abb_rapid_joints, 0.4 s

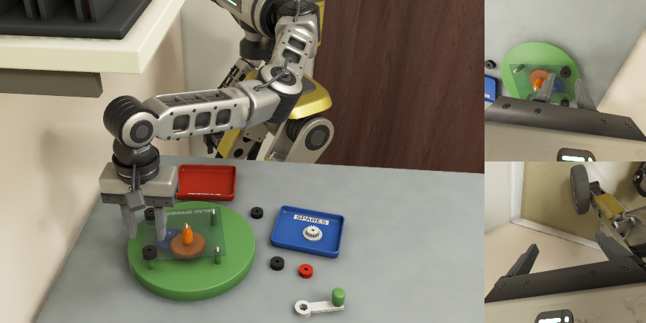R joints -42 9 -1 83 9 -41 0, 42 -272 459, 0 0 -100, 0 100 0, 110. L joints 81 53 -61 46 -110 102 -133, 519 518 956, 0 0 -100, 84 -54 0, 38. Torso joints 378. Base. Camera 660 1136 1532, -37 -73 -58, -89 45 0
T_ROB_R: MoveAbsJ [-41.7,9.2,-1.4,82.5,9.3,-40.7,0.2], vmax, fine, tool0;
T_ROB_R: g_MoveTo 110.0;
T_ROB_L: MoveAbsJ [81.2,52.5,-60.5,45.6,-110.0,102.2,-132.8], vmax, fine, tool0;
T_ROB_L: g_MoveTo 38.1;
Set_torso [377.9];
Set_base [0.0,0.0,0.0];

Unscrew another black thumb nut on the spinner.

T_ROB_L: MoveAbsJ [80.9,52.2,-60.7,45.0,-109.9,101.5,-135.4], vmax, fine, tool0;
